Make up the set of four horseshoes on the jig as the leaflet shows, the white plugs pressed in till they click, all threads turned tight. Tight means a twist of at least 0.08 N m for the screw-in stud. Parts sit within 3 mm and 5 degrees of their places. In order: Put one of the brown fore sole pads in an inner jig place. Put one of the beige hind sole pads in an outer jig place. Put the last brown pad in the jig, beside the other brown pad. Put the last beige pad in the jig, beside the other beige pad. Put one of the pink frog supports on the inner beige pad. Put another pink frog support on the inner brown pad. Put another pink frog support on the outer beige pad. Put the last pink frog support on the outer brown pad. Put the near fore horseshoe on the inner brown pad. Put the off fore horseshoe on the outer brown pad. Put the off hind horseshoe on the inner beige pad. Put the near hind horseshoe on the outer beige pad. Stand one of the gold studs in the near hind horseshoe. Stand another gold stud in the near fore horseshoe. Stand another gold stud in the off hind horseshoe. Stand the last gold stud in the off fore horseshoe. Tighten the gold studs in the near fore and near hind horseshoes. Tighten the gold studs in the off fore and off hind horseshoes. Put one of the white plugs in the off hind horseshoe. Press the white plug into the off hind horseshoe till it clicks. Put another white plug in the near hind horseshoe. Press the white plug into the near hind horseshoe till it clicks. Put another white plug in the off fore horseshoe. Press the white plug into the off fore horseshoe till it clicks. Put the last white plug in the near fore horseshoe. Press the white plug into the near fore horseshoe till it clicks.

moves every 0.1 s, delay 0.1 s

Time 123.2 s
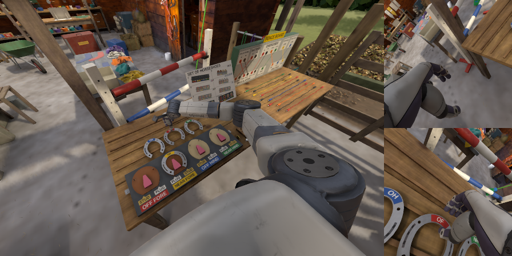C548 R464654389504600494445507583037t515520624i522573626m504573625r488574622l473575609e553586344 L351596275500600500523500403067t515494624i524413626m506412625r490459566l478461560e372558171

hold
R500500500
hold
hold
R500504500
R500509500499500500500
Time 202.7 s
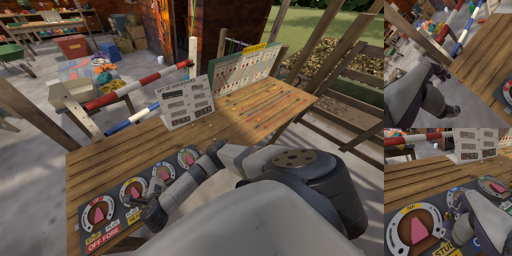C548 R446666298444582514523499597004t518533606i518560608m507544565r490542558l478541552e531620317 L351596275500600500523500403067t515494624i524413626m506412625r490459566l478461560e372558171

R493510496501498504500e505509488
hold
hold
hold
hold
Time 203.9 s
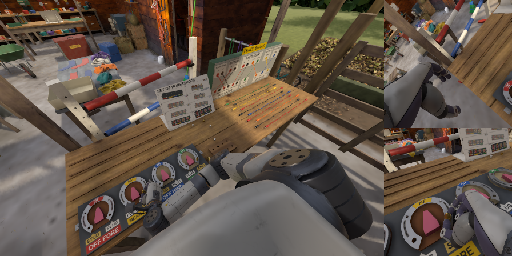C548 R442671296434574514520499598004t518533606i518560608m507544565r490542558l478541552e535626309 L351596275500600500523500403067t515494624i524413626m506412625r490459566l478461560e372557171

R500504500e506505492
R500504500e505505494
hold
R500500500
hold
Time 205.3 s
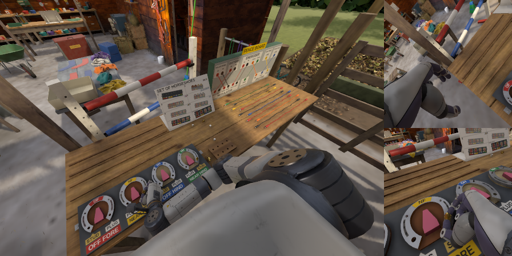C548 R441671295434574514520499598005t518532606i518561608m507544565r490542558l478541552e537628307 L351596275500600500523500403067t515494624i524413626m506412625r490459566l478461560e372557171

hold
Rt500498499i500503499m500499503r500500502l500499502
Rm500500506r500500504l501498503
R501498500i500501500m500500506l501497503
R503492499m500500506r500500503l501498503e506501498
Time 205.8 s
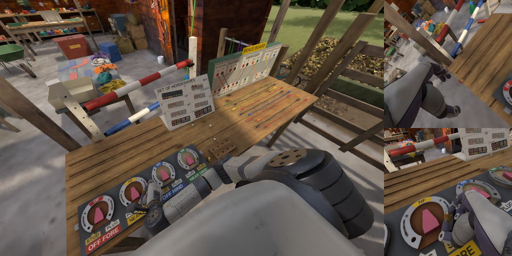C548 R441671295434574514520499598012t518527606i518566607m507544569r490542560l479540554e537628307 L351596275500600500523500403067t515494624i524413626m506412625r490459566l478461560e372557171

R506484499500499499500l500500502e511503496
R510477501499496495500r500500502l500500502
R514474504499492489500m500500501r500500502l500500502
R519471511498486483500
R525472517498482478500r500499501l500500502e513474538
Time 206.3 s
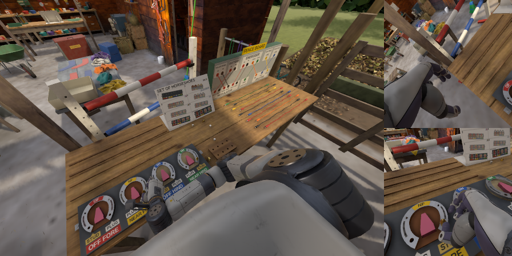C548 R446662296440580509512498599012t518527606i517566608m507544574r490542564l479538558e541627309 L351596275500600500523500403067t515494624i524413626m506412625r490459566l478461560e372557172

R529474523500479475500r500499501e515467543
R532478525501479474500l500501501e514465540
R530484524503479474500r500499501
R526489522504480475500r500499501e505466532
R518496516505482479500e498472525
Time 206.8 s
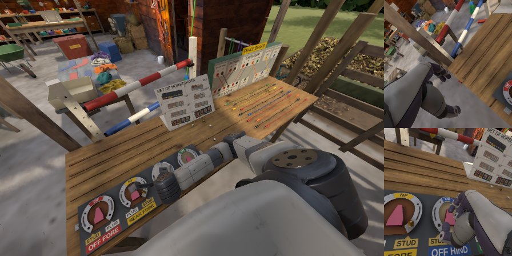C548 R462653306477597496478499598012t518527606i517566608m507544574r490541565l478539559e548613327 L351596275500600500523500403067t515494624i524413626m506412625r490459566l478461560e372557171

R512500511505486483500e494479517
R506504506504491488500e494491507
R503504503503494493500
R501503501501497497500
hold
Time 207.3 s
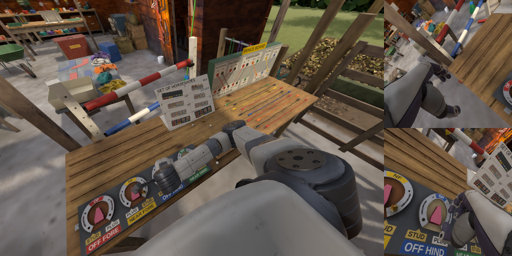C548 R467653310500600500460500592012t518527606i517566608m507544574r490540566l478539559e547605334 L351596275500600500523500403067t515494624i524413626m506412625r490459566l478461560e372557171

hold
hold
R500500500t500500502i500502502
Rt500494509i498509510
Rt500480517i497523517
Rt499468516i498531514
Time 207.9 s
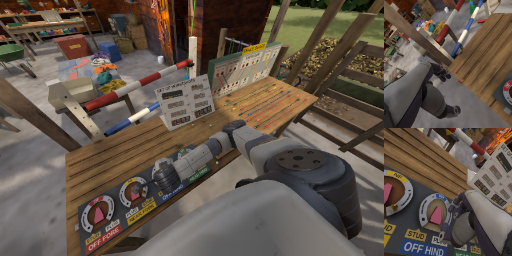C548 R467653310500600500460500592024t518521615i515577619m507544574r490540566l478539559e547605334 L351596275500600500523500403067t515494624i524413626m506412625r490459566l478461560e372558171

Rt500468508i500525506
Rt498480501i501516499
Rt498491498
hold
hold
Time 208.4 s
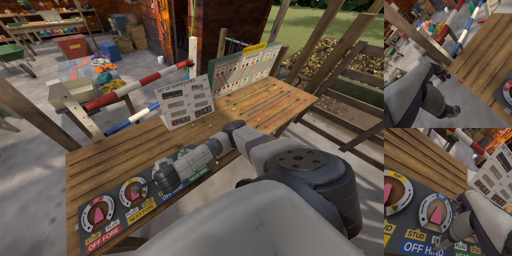C548 R467653310500600500460500592069t516489623i515603625m507544574r490540566l478539559e547605334 L351596275500600500523500403067t515494624i524413626m506412625r490459566l478461560e372558171

R506495503t500511501i500488501
R513491507t500516501
R526491515500499500500i500488500
R537495521t500511500i500490500e546478508
R549500528t499513500i499489500e561471505
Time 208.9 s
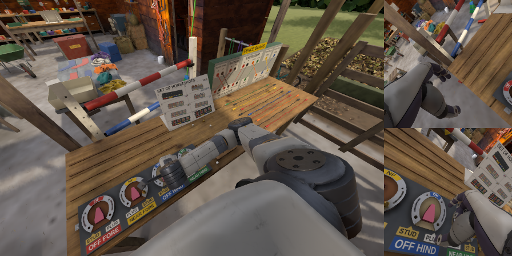C548 R474651314500600500459500591048t516504624i515590625m507544574r490540566l478539559e553602336 L351596275500600500523500403067t515494624i524413626m506412625r490459566l478461560e373558171

R556503532500499500500t500513500i500488500e570465499
R560508533t500502500i500499500e574462491
R560511533500499499500t500506499i500495499m500500498r500500498l501500499e570460485
R558514532t500502500i500497500m500500501r500500501l501500500e562461480
R557517533500499500500i500495500r500500501e556460477
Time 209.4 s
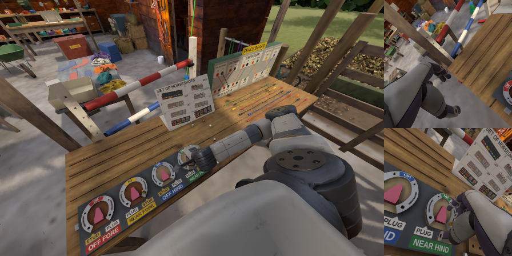C548 R503654331500600500458500591029t515516624i515578625m507544573r490540565l479539559e590582332 L351596275500600500523500403067t515494624i524413626m506412625r490459566l478461560e372557171

R555521531t500501500r500500501e544465477
R550524528500499500500t500506499i501493499m500500498r500500498l500500499
R540526523t500501500i500500499m499500500r499500500l500500501
R529526517500499500500i500501500
R516522510m500500501r500500501l500500501
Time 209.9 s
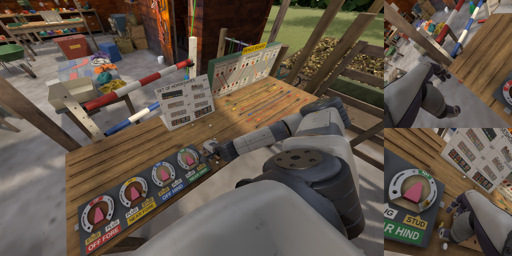C548 R525666343500600500456500590025t515519624i515574625m506543574r490540566l479539560e605570324 L351596275500600500523500403067t515494624i524413626m506412625r490459566l478461560e372557171

R508516504
R502509501
hold
hold
hold
R499501500
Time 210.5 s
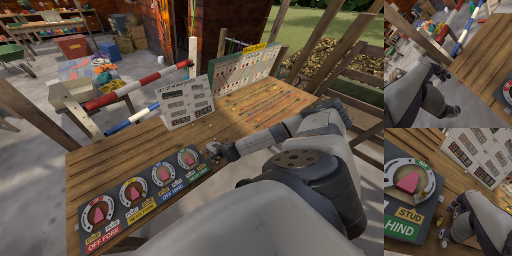C548 R527670344500600500456500590026t515518624i515576625m506544574r490540566l479539560e605571324 L351596275500600500523500403067t515494624i524413626m506412625r490459566l478461560e372557171

R499504500
R500506500
R500507500501499500500
R500506500
R500506500
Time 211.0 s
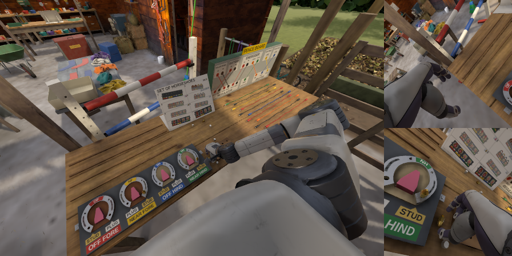C548 R527673344500600501456500590026t515518624i515576625m506544574r490540566l479539560e604573324 L351596275500600500523500403067t515494624i524413626m506412625r490459566l478461560e372557171

R500506500
R500507500
R500507500
R500506500
R500506500
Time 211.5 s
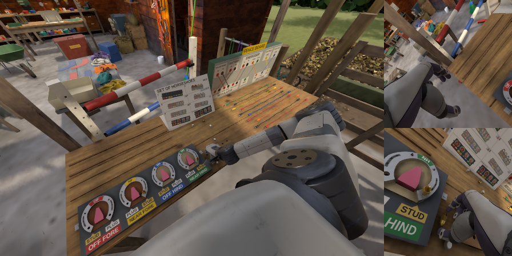C548 R527676344500600501456500590026t515518624i515576625m506544574r490540566l479539560e603575324 L351596275500600500523500403067t515494624i524413626m506412625r490459566l478461560e372557171

R500505500
R500504500
R500500500
hold
hold
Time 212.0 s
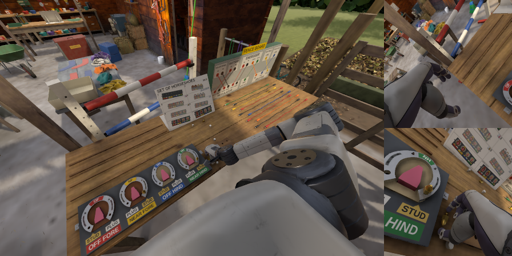C548 R527676344500600500455500590026t515518624i515576625m506544574r490540566l479539560e603576325 L351596275500600500523500403067t515494624i524413626m506412625r490459566l478461560e372557172

hold
hold
hold
Rt500506500i500495500
hold
Ri500495500
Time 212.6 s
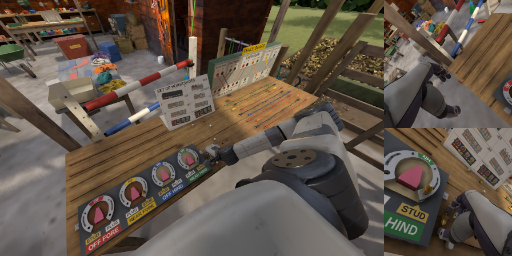C548 R527676344500600501455500590022t515521624i515572625m506544574r490540566l479539560e603575325 L351596275500600500523500403067t515494624i524413626m506412625r490459566l478461560e372557171

Rt500505500i500495500
Rt500504500i500495500
Rt500504500i500495500
Rt500502500i500499500
Rt500504499i500496499m500500499r500500499l500500499
Rt501508498i501493498m500500497r500500497l500500497
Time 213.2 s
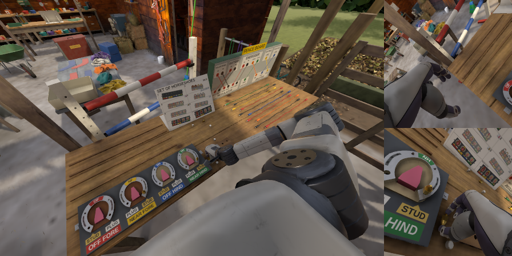C548 R527676344500600501455500590016t515524625i515568626m507544574r490540566l479539560e603575325 L351596275500600500523500403067t515494624i524413626m506412625r490459566l478461560e372557171

Rl501500497
Rt500508498i501492498m500500497r500500497
Rm500500497r500500497l501501498
Rm500500497l500500498
Rm500500497r500500497l500500498
Rm500500497r500500497l500500498
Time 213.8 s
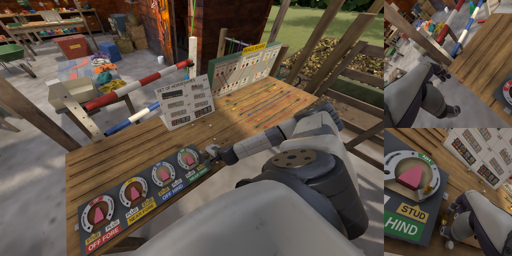C548 R527676344500600501455500590015t515525624i515567625m507544568r490540561l479539555e603575325 L351596275500600500523500403067t515494624i524413626m506412625r490459566l478461560e372557171

hold
R500498500m500500497r500501498l500501498
R500495500
R500491501
R500489500m500501499r499502499l500501499
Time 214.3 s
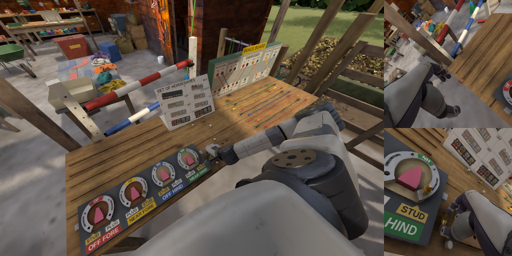C548 R527675344500600501456500590015t515525624i515567625m507544565r490541558l479540553e603575324 L351596275500600500523500403067t515494624i524413626m506412625r490459566l478461560e372557171

R500489501500496500500
R499490502500490500500
R499491505500483500500
R498492509499477500500
R498492514499473500500
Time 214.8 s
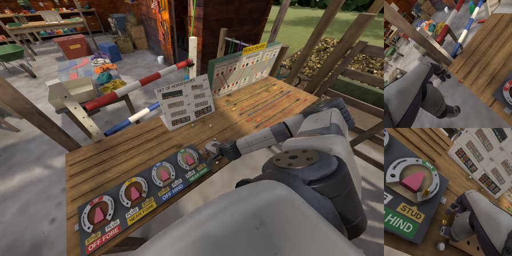C548 R527670346500600501442500582015t515525624i515567625m507545564r490542557l478541552e605571323 L351596275500600500523500403067t515494624i524413626m506412625r490459566l478461560e372557171

R497492518499470500500
R496493519500472500500
R495495517500478501500
R496497514500482501500
R497499512500485500500
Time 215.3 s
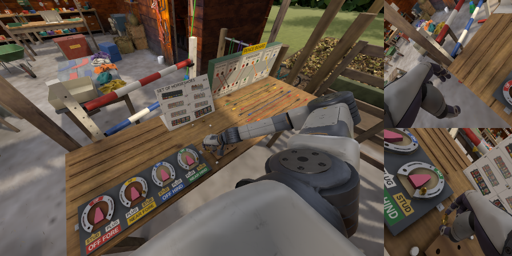C548 R525667353500600500414500550015t515525624i515567625m507545564r490542557l478541552e606565324 L351596275500600500523500403067t515494624i524413626m506412625r490459566l478461560e372557171

R497499512500486500500e487488515
R497499510500488500500e485488516
R498499510500490500500e487488514
R499500508500492499500e490491510
R499500507500492499500e492496507
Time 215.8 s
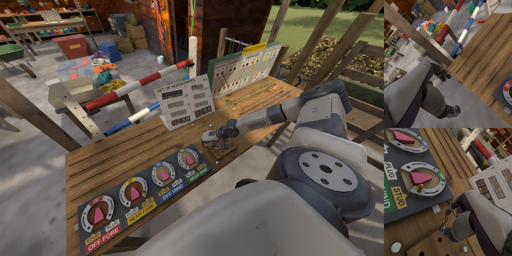C548 R524667359500600500405500532015t515525624i515567625m507545564r490542557l478541552e601561330 L351596275500600500523500403067t515494624i524413626m506412625r490459566l478461560e372558171

R499500507500492500500e496502503
R498500507500491500500e499507500
R499500507500492500500
R498500509500490500500
R497501516500482500500
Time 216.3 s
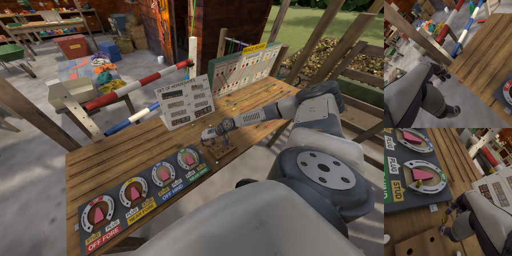C548 R523667362501600500402501519015t515525624i515567625m507545564r490542557l478541552e598562332 L351596275500600500523500403067t515494624i524413626m506412625r490459566l478461560e372558171

R495502522500474500500
R494504525500469501500
R493506524500469501500
R494507520500470500500
R496508516500472500500e466514516
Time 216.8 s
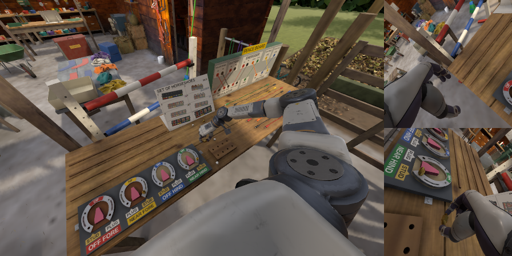C548 R521669373500600500403500475015t515525624i515567625m507545564r490542557l478541552e590570336 L351596275500600500524500403067t515494624i524413626m506412625r490459566l478461560e372557171

R498508511500476500500
R499507507501481500500
R499507504501488499500
R500507502500493499500
R500505501
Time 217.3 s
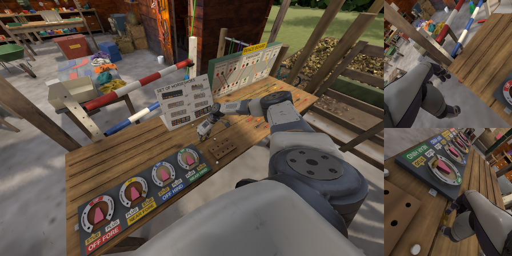C548 R520672377500600500416500446015t515525624i515567625m507545564r490542557l478541552e578576341 L351596275500600500523500403067t515494624i524413626m506412625r490459566l478461560e372557171

hold
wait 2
R501501500
R501504500
R500506500
R499507500
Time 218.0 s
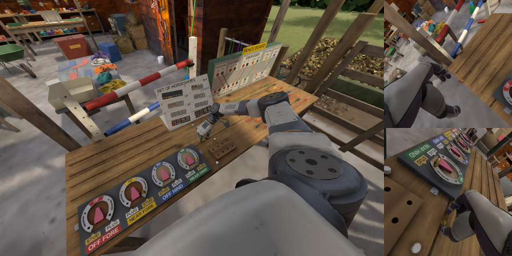C548 R520674377500600500417500444015t515525624i515567625m507545564r490542557l478541552e575578342 L351596275500600500523500403067t515494624i524413626m506412625r490459566l478461560e372557171

R500506500
R500506499
R500504500
R500503500
R500500500
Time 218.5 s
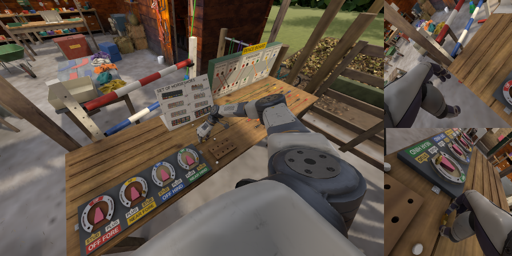C548 R520676377500600500417500444015t515525624i515566625m507545564r490542557l478541552e574579342 L351596275500600500523500403067t515494624i524413626m506412625r490459566l478461560e372557171

hold
hold
hold
hold
Rt502508499i501493499
Rt501504499i500497499
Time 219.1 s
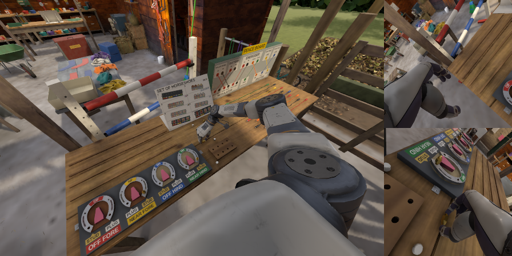C548 R520676377500600500417500444015t515525624i515566625m507545564r490542557l478541552e575579342 L351596275500600500523500403067t515494624i524413626m506412625r490459566l478461560e372557171

Rt499500500i500500499
Rt499498500i500502500
Rt499496500i500504500
Rt500494500i500506501m500499503r500500502l500500502
Ri500507500m500499506l501498503
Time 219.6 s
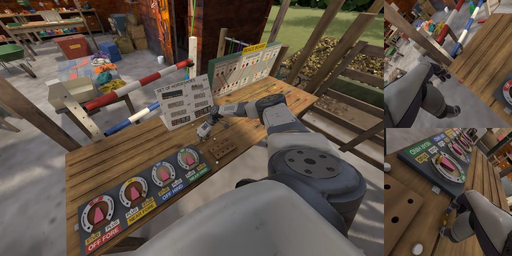C548 R520676377500600500417500444021t515521624i515570625m507544564r490542558l478541552e575579342 L351596275500600500523500403067t515494624i524413626m506412625r490459566l478461560e372557171

Rt500498500r501497504l500499503
Ri500505500m500500506r500497504
R500496500i500501500m500500505r500498504l501498503
R500488500l501498503
R500480500i500499500r500500502l501499503
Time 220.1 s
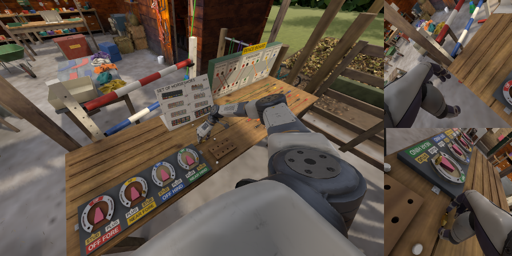C548 R520675377500600500417500444026t515519624i515576625m507543573r490539563l479539556e575579342 L351596275500600500523500403067t515494624i524413626m506412625r490459566l478461560e372557171

R500474500r500500502
R500475500
R500480500r500501501l500500501
R500488500r500501501
hold
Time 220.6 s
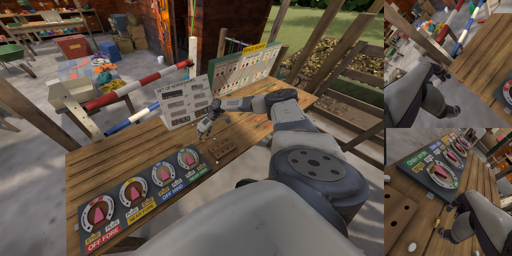C548 R520664377500600500417500444025t515519624i515575625m507544574r490540566l479539559e580573341 L351596275500600500523500403067t515494624i524413626m506412625r490459566l478461560e372557171

R500499500
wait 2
Rt500499501i500501501
Rt500493502i499509502
R500500500t500482501i499519501
Rt500474499i500525498
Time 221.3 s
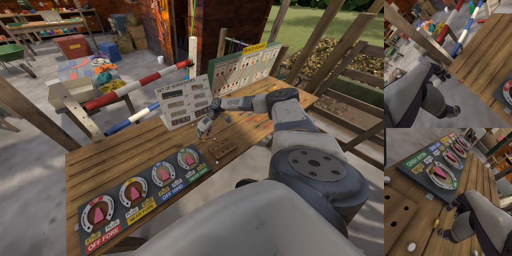C548 R520664377500600500417500444032t515515626i515581627m507544574r490540566l479539559e580572341 L351596275500600500523500403067t515494624i524413626m506412625r490459566l478461560e372557171

Rt500476497i501521497
hold
hold
hold
hold
hold
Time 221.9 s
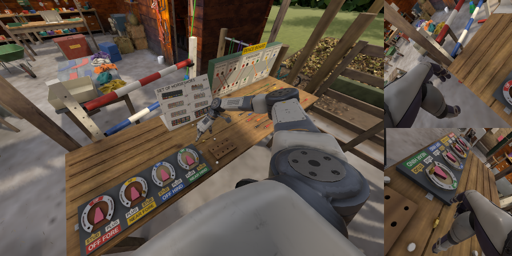C548 R520664377500600500417500444071t515488623i515605624m507544574r490540566l479539559e580572341 L351596275500600500523500403067t515494624i524413626m506412625r490459566l478461560e372557171

Re503506497
Re506512493
Re507516491
Re506516491
Re504516492
Re503515493
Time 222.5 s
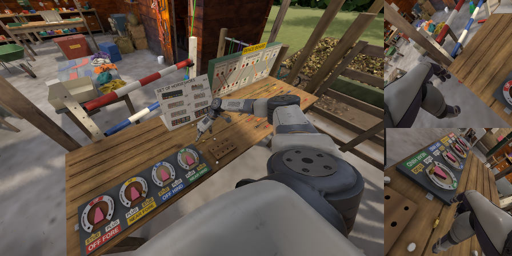C548 R520664377500600500417500444071t515488623i515605624m507544574r490540566l479539559e582578338 L351596275500600500523500403067t515494624i524413626m506412625r490459566l478461560e372557171

Re503515492
Re502517492
Re502517491
R500500500e501518490
Re500518490
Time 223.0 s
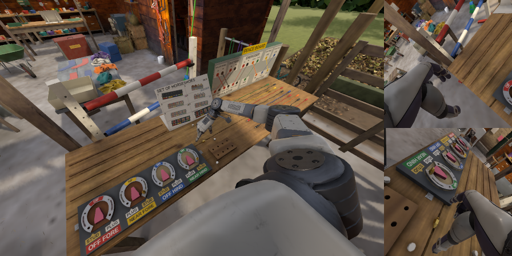C548 R520664377500600500417500444071t515488623i515605624m507544574r490540566l479539559e583587334 L351596275500600500523500403067t515494624i524413626m506412625r490459566l478461560e372557171

Re498518491
Re497519490
Re497518491
hold
hold
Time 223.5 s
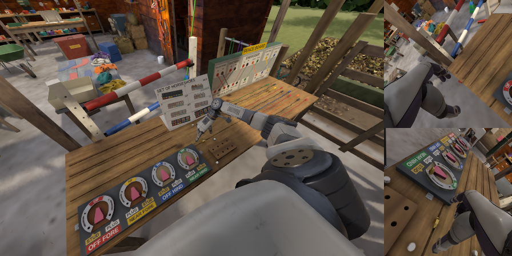C548 R520664377500600500417500444071t515488623i515605624m507544574r490540566l479539559e582595330 L351596275500600500523500403067t515494624i524413626m506412625r490459566l478461560e372557171

hold
hold
R500499500500504500500t501509502i500486502
R500497501498508499500t501511501i500483499
R501496501496514498500t500514501i500485497
R501496502494519498500t500511497i500488487
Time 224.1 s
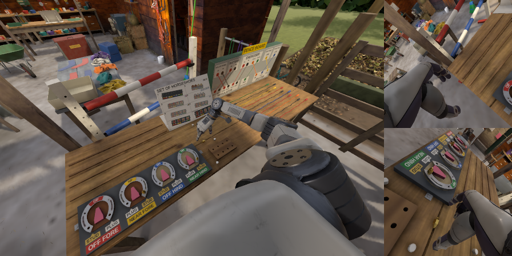C548 R520663377501600498413500450054t516497625i515590625m507544574r490540566l479539559e584595330 L351595275500600500523500403067t515494624i524413626m506412625r490459566l478461560e372557171

R502497502493525498500t500510491i501489484
R502498503492529498500t501513483i501490487
R503499503491531499500i501491494
R504501503490531500500t500511490i501490499
R505503504490530501500t501511496i501495500
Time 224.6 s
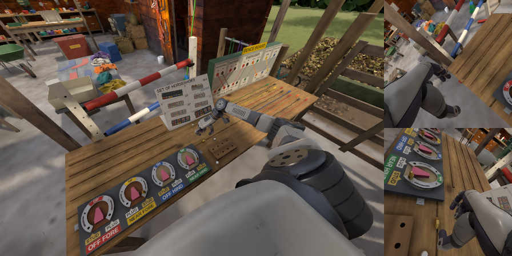C548 R521662378501599486401499487030t517514610i516575608m507544574r490540566l479539559e588594327 L351595275500600500523500403067t515494624i524413626m506412625r490459566l478461560e372557171

R505505504491530501500t500507499i500499500
R505507504491531502500t500501499i501497499m500500499r500500499l500501499
R505508503491531503500t500499500i500498500m499500500r500500501l500501500
R506510502492531505500t500501500r500500501
R506512502493531505500t501504500m500500501
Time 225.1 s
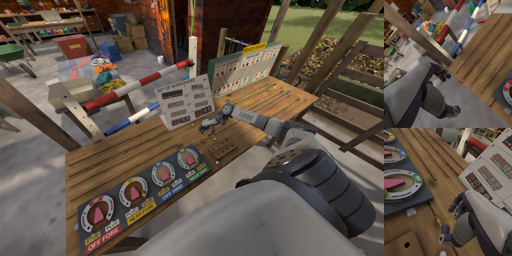C548 R522664379488595473407499538018t517522606i518568607m506544573r490540566l478539559e595593322 L351595275500600500523500403067t515494624i524413626m506412625r490459566l478461560e372557171

R505514501493530506500t500501499i500498499r500500499e514496488
R504513502494528506500t500503499i500496499m500500498r500500497l501500498
R503513500495524506500t500501500i500499500m499500500r500500499l500499500
R503512500496519505500t500503500i500498500m500500499r500500499l500500499
R501511500498512503500t500500501i499502501m500500502r500500501l500500501
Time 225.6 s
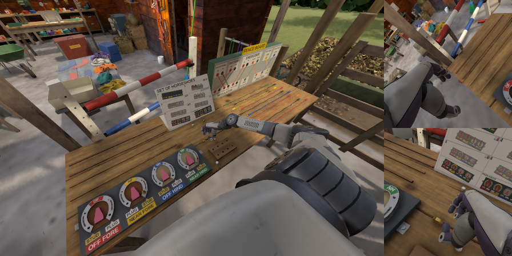C548 R524670380466590474436498577013t517526606i518565607m506543573r490540565l479539558e601592317 L351596275500600500523500403067t515494624i524413626m506412625r490459566l478461560e372557171

R501510500499506501500i500502500r500500501
R500507500500502500500m500500501
hold
R500501500l500500501
hold
